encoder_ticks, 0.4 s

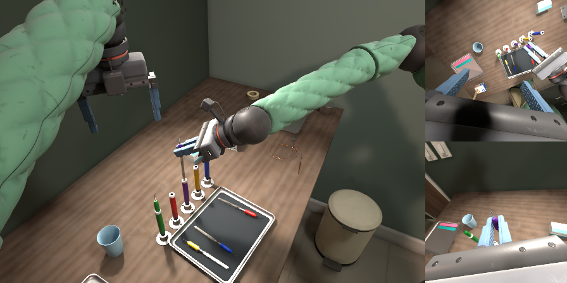R joints 112 0 -98 103 -129 41 -106, 619 449 251, 43 75 -50, 87 -50 0, 11. L joints 7 119 15 107 124 -100 23, 542 560 426, 0 0 -100, 0 -100 0, 110. Torso joints 486. Camera 66 532 731, 74 -23 -63, -31 -95 -2
3321,2045,936,3225,582,2514,837,11,2131,3402,2215,3269,3464,905,2306,110,486

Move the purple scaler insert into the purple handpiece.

3314,2044,934,3227,572,2516,841,0,2132,3401,2215,3270,3463,904,2306,110,486
